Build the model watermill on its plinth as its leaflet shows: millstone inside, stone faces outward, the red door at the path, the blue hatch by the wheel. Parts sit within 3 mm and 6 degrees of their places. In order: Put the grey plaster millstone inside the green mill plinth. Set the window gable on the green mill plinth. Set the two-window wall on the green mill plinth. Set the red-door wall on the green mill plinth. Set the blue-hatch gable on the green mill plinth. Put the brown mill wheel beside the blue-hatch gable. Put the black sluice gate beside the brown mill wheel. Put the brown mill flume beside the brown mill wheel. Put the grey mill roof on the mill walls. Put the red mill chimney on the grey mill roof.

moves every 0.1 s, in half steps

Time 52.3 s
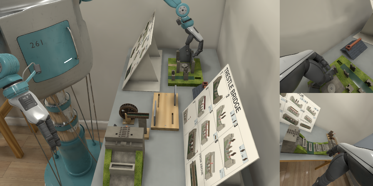C539 R427632374500600500569500428096t515488623i521606624m504606625e348618373 L560661530475593473405480523014t515468625i521439625m504439625e494570567

L446482406504572492500
L444486404504574492500
L444490406502574490500
L446492408500574490500
L448494412500576490500
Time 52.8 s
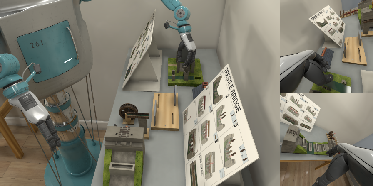C539 R427632374500600500569500428096t515488623i521606624m504606625e348618373 L544658504474596497443487581017t515470624i521437625m504437625e497570565

L453496418498576490500
L455498422496574492500
L457500424496574492500
L457502426494574492500
L459502428492574492500
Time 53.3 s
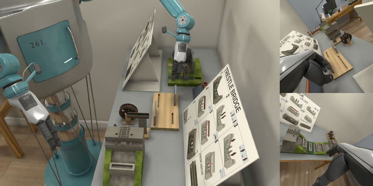C539 R427632374500600500569500428096t515488623i521606624m504606625e348618373 L532658484484598508508493599017t515470624i521437625m504437625e505575554

L459504430492574494500e534516439
L459506430492574494500e535516429
L461506429490574494500e531518425
L461508429490574496500e527522419
L463510431490574498500e522526411
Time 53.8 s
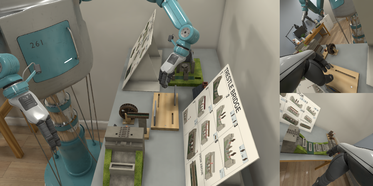C539 R427632374500600500569500428096t515488623i521606624m504606625e348618373 L522659466494600507569499572017t515470624i521437625m504437625e513580535

L463512431490574500500e518526401
L463512431490574502500
L465512429490574502500
L467512433490572502500
L469512437492568504500
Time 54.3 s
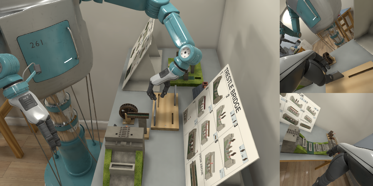C539 R427632374500600500569500428096t515488623i521606624m504606625e348618374 L512662448494600501599506513017t515470624i521437625m504437625e514587508

L476518451494554504500
L485530469496532502500
L493530486498516500500
Le495502484
hold
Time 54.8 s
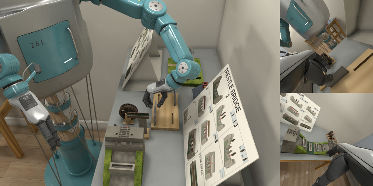C539 R427632374500600500569500428096t515488623i521606624m504606625e348618374 L509668442492600500599508490017t515470624i521437625m504437625e510592492

hold
hold
hold
L500514500
L502526500502498498500
L502530500
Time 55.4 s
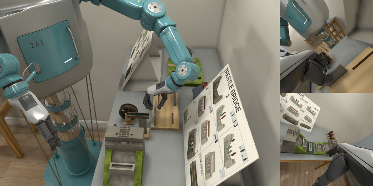C539 R427632374500600500569500428096t515488623i521606624m504606625e348618373 L510671442493600501599507491017t515470624i521437625m504437625e509593491

L500526500t500499500i500502500m500502500
L500520500t500496500i500504500m500504500
L500512500m500504500
Li500504500m500504500
L500502500t500497500i500504500m500504500
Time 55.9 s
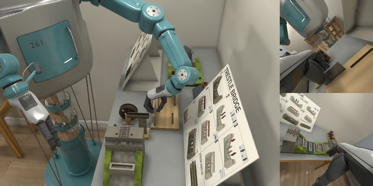C539 R427632374500600500569500428096t515488623i521606624m504606625e348618373 L510675442493600501599507491010t515466624i521441625m504441625e508596489

Li500504500m500504500
Lt500497500i500505500m500505500
Lt500497500i500505500m500505500
Lt500502500i500505500m499500500
Lt501496499i500502499m500500499
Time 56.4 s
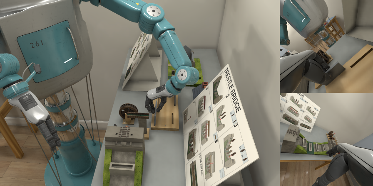C539 R427632374500600500569500428096t515488623i521606624m504606625e348618373 L510675442493600501599507491004t515466624i521447626m504446625e508596489

Lt501490496i499504497m500502498
Lt502484495i499506496m501504498
Lt501487496i499507497
Li500508497
L500494500m500505498
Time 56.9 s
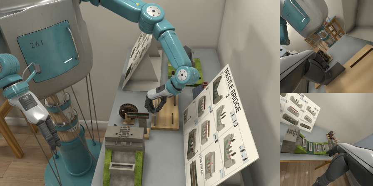C539 R427632374500600500569500428096t515488623i521606624m504606625e348618373 L510675442493600501599507491001t515462624i521446625m504446625e508596489

L500486500
L500474500
L500464500
L500466500
hold
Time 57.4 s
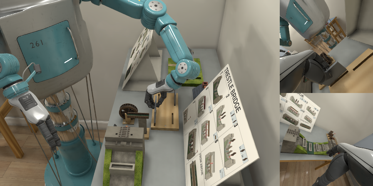C539 R427632374500600500569500428096t515488623i521606624m504606625e348618373 L510668442493600501599507492001t515463624i522446625m504446625e510592492

hold
hold
L504478510
L509458528e520468537
L520456559e523462567
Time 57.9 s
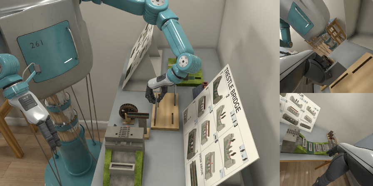C539 R427632374500600500569500428096t515488623i521606624m504606625e348618373 L511662446493600501599507491001t515463624i522446625m504446625e512589496

L528468587500500498500e520468589
L534474605e514472598
L536476611498500498500e508472598
L537476613500500496500
L537476615500500496500
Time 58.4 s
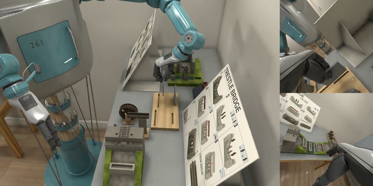C539 R427632374500600500569500428096t515488623i521606624m504606625e348618373 L521655474497600499600503492001t515463624i522446625m504446625e516581521

L539476613
L537478615500500498500
L537480613500500496500
L537480613500500496500
L539480615500500496500
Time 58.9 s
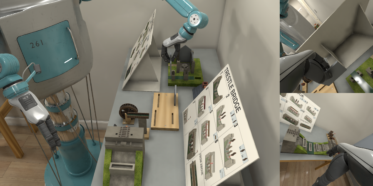C539 R427632374500600500569500428096t515488623i521606624m504606625e348618373 L531650504500600498600500492001t515463624i522446625m504446625e511576543

L539480615
L539482613500500496500
L536484611
L534492605500500496500
L530502591
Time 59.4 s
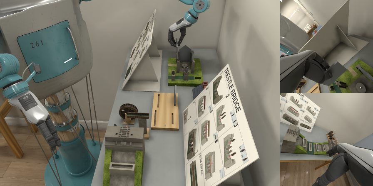C539 R427632374500600500569500428096t515488623i521606624m504606625e348618373 L541646533503600497600497492001t515463624i522446625m504446625e505573554

L520520559
L509534528
L502528508
hold
hold
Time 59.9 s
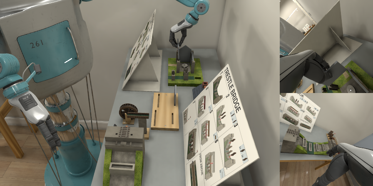C539 R427632374500600500569500428096t515488623i521606624m504606625e348618373 L543651539503600497600497492001t515463624i522446625m504446625e506575553

L500500498500500498500
hold
hold
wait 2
L500502498500502498500
L500506498
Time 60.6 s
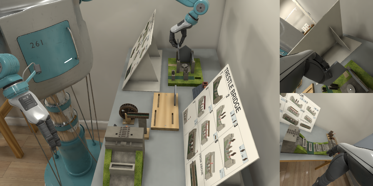C539 R427632374500600500569500428096t515488623i521606624m504606625e348618373 L543652538504600497599495491001t515463624i522446625m504446625e505575553

L500508498
L500508500
L500510500
L500510500
L500510500
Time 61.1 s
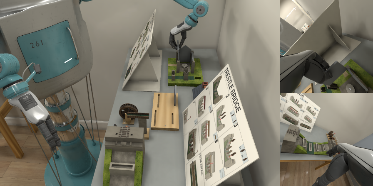C539 R427632374500600500569500428096t515488623i521606624m504606625e348618373 L543654538504600497599495491001t515463624i522447625m504446625e506575553

L500508500
hold
hold
hold
L502508500500500490500
L504518500499500482500
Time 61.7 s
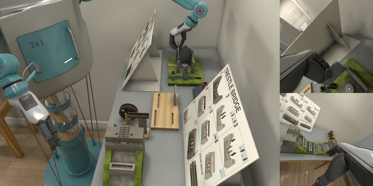C539 R427632374500600500569500428096t515488623i521606624m504606625e348618373 L543656538507600497599493491001t515463624i522447625m504446625e505575553

L502528500499500482500
L500534500497500484500
L498540500497500486500
L498540500499500486500
L498540500500500490500
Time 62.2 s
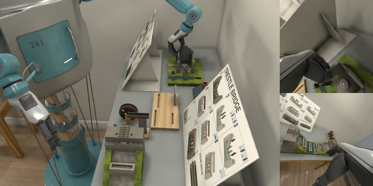C539 R427632374500600500569500428096t515488623i521606624m504606625e348618373 L544664538520598496598480491001t516463624i522447625m504446625e503575556

L500536500
L502526498
L500516498
L500508500
L500502500500500498500
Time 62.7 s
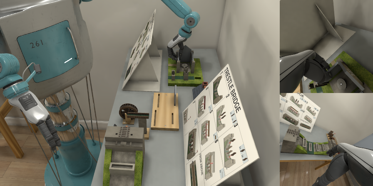C539 R427632374500600500569500428096t515488623i521606624m504606625e348618373 L544671538523597496597477491002t516463624i522447625m504447625e504577555

Li499506498
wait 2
Lt501493498i500503499m500502499
Lt501500500i501500500m500501500
Lt500501500i500499500m500499500
Lt500501500i500498500m500498500
Lt500502500i500498500m500497500
Lt500502500i500497500m500497500
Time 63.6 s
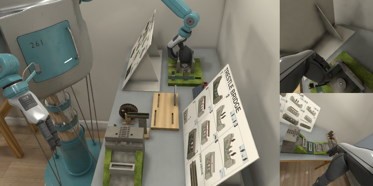C539 R427632374500600500569500428096t515488623i521606624m504606625e348618373 L544671538524597496597476491007t516466624i522444625m504444625e504577555

Lt500503500
Lt500501500i500496500m500496500
hold
Lt499499500
Li499499500
Li499499500
hold
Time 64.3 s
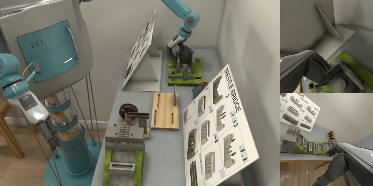C539 R427632374500600500569500428096t515488623i521606624m504606625e348618373 L544671538524597496597476491012t515467624i521440625m504440625e504577555

hold
L500486498
L500462498
L499444480500500502500
L494440448500500508500
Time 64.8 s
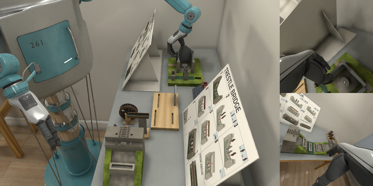C539 R427632374500600500569500428096t515488623i521606624m504606625e348618373 L543662535523597496597477491013t515467624i521439625m504439625e503574557

L491448416502500512500t500502500i500498500m500498500
L490464394503500514500
L487478384503500516500
L485484380503500516500
L485484380503500516500e535514421
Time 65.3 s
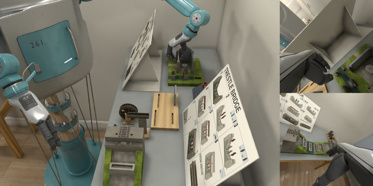C539 R427632374500600500569500428096t515488623i521606624m504606625e348618373 L539654507510600498599490491016t515469624i521437625m504438625e509578546

L487484380501500516500
L487486378501500514500
L485490380503500514500
L485498386503500514500
L488510398501500514500
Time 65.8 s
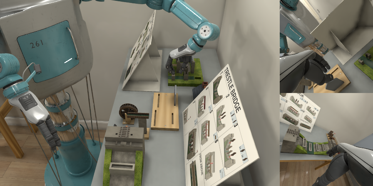C539 R427632374500600500569500428096t515488623i521606624m504606625e348618373 L535652476496600500599504491016t515469624i521437625m504438625e515583520

L491524426500500510500
L494538462
L498536488
L500520498
hold
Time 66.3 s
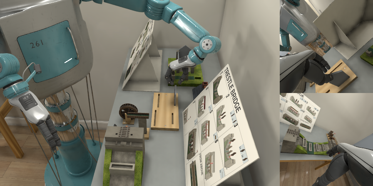C539 R427632374500600500569500428096t515488623i521606624m504606625e348618373 L533659468492600500599508491016t515469624i521437625m504438625e514588506

L502500500500500500500
hold
hold
hold
L498516500
L498532500
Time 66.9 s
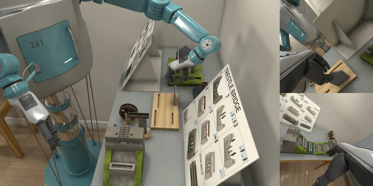C539 R427632374500600500569500428096t515488623i521606624m504606625e348618373 L534660468492600500599508491016t515469624i521437625m504438625e514589505

L498540500
L500538500t500496500i500502500m500502500
L500530500t500494500i500504500m500504500
L500520500i500504500
L500510498t500495500i500504500m500504500
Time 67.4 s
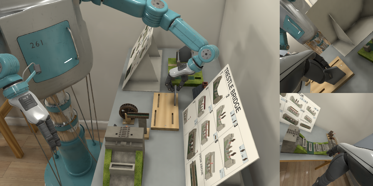C539 R427632374500600500569500428096t515488623i521606624m504606625e348618373 L533668468492600500599508491009t515464625i521440625m504441625e511594501

Lt500495500i500505500m500504500
Lt500495500m500504500
Lt500500499i500505500m500502500
Lt501496498i500502499m500501499
Lt501490496i500505497m500502498
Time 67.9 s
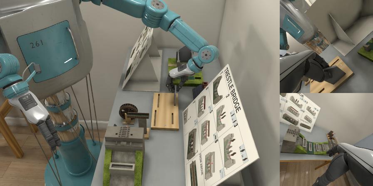C539 R427632374500600500569500428096t515488623i521606624m504606625e348618373 L533669468492600500599508491003t515463625i521445626m504444625e511594500

Lt502483494i499507496m500503498
hold
Lt501486495i499508497
Lm501504498
Li500509497
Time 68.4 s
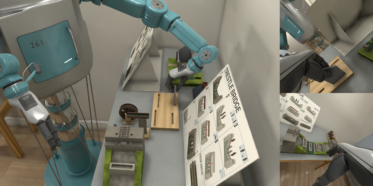C539 R427632374500600500569500428096t515488623i521606624m504606625e348618373 L533669468493600500599507491001t515460624i520444625m504443625e511594500

L500494500
L500486500e506484508
L500474500
L500464502
L500468502
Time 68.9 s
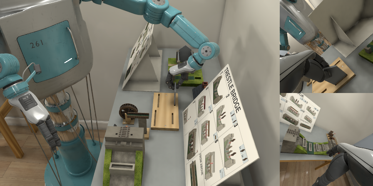C539 R427632374500600500569500428096t515488623i521606624m504606625e348618373 L533664468493600500599507491001t515460624i521444625m505443625e513590504

L500482500
hold
hold
hold
L502478508502492500500
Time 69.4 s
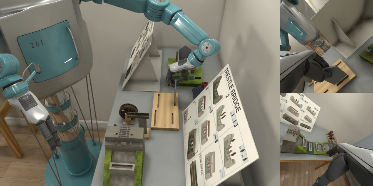C539 R427632374500600500569500428096t515488623i521606624m504606625e348618373 L533661468493600500599507491001t515460624i521444625m505443625e514589505

L507456520502482500500
L516452545500464498500
L523462569500446498500
L527468583500434498500
L527468585500430498500
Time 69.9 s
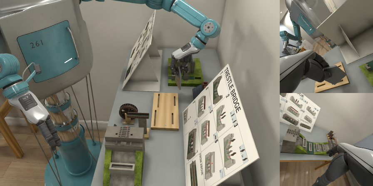C539 R427632374500600500569500428096t515488623i521606624m504606625e348618373 L538651481494600499596506528001t515460624i521444625m505443625e514583527

L527468585500428498500
L529470585500428498500
L529472587500428498500
L529474587502428498500
L529474587502428500500
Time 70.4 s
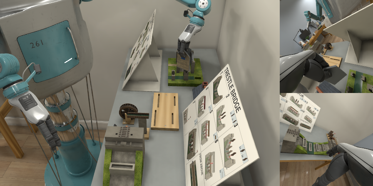C539 R427632374500600500569500428096t515488623i521606624m504606625e348618373 L546643504498600497558503582001t515460624i521444625m505443625e505575553

L529476583502430500500
L527484577502434500500
L523496567502444500500t502487496
L514518545502464498500
L507536520502484498500
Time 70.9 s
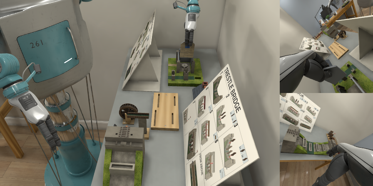C539 R427632374500600500569500428096t515488623i521606624m504606625e348618373 L553641523500600499508501600001t515460624i521444625m505443625e496568566

L502528504500496500500
hold
L500500502500500500500
L500500502
hold
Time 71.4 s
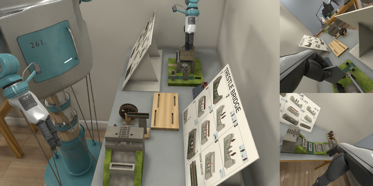C539 R427632374500600500569500428096t515488623i521606624m504606625e348618373 L553645523500600499506501600001t515460624i521444625m505443625e497568565

hold
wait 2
L498502498502500500500
L498506496504502498500
L500508496
L500508498
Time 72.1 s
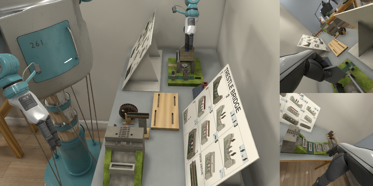C539 R427632374500600500569500428096t515488623i521606624m504606625e348618373 L553646523500600500507500600001t515460624i521444625m505443625e497569565

L500508500
L500510500
L500512500
L500500500
hold
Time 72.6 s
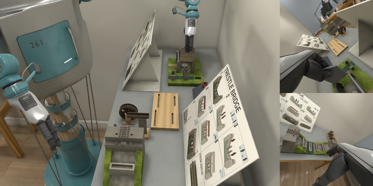C539 R427632374500600500569500428096t515488623i521606624m504606625e348618373 L553647523501600500507500600001t515460624i521444625m505443625e497569564

hold
hold
hold
hold
L498496502
L498492500
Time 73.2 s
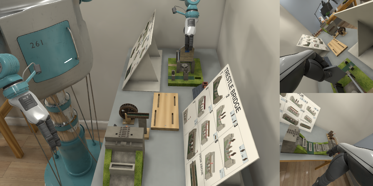C539 R427632374500600500569500428096t515488623i521606624m504606625e348618373 L553647523500600500507500600001t515460624i521444625m505443625e497569565

L500492500
hold
hold
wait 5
L500500500502500502500
L500502500
